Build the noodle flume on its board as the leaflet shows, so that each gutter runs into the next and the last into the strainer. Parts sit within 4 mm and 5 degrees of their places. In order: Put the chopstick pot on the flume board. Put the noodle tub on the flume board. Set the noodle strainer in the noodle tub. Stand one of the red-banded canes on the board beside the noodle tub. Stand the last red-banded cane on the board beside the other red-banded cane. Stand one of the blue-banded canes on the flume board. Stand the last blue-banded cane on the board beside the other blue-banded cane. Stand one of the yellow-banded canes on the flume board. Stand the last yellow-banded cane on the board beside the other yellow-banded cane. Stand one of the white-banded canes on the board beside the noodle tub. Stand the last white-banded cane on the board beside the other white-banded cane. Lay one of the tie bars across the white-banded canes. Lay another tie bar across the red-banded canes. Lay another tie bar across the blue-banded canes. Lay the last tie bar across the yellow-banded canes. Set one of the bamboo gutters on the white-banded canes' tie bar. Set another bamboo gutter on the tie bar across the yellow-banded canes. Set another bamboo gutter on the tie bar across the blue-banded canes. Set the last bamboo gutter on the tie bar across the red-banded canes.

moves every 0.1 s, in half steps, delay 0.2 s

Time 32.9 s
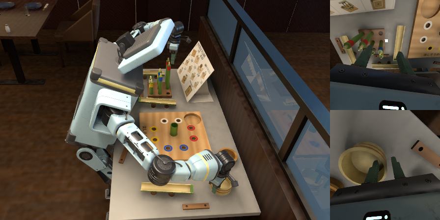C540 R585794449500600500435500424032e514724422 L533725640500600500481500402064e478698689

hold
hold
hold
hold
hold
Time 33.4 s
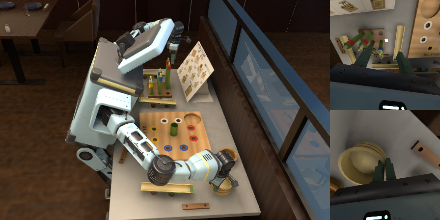C540 R585794449500600500435500424006e514724422 L533725640500600500481500402064e478698689

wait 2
R500482500
R499464502e497478493
R499444506
R495436516
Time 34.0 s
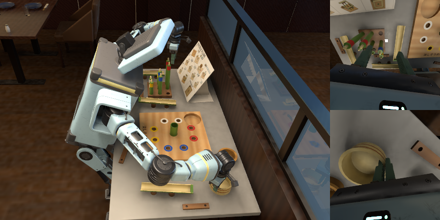C540 R585792449500600500435500424005e514722422 L533725640500600500481500402064e478698689

R491440544
R484452570
R481466592
R480478601
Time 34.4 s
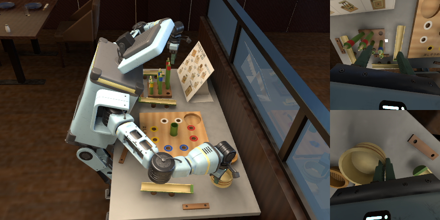C540 R583781454500600500435500424005e514718421 L533725640500600500481500402064e478698689

R478486604
R478490604
R478492604
R478494604e538500545
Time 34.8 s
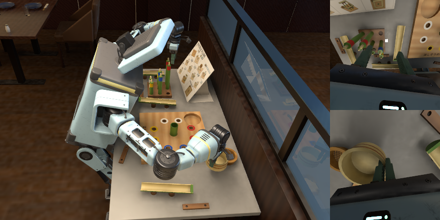C540 R578775477500600500435500424005e521718428 L533725640500600500481500402064e478698689

R478496604e539498550
R478496604
R478496604 L500500500
R478496604
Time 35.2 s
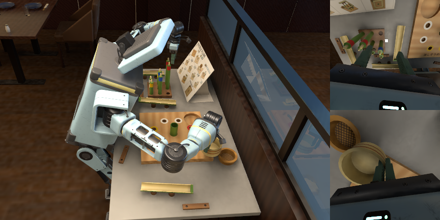C540 R574774497500600500435500424005e528718436 L533725640500600500481500402064e478698689

R478498604
R478498604
R478500604
R478500604
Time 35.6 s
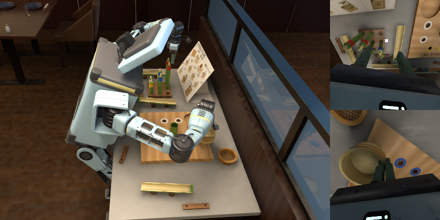C540 R569773519499600500435500424005e536720450 L533725640500600500481500402064e478698689

R476502603
R478504604501502498500
R478506604
R479512602
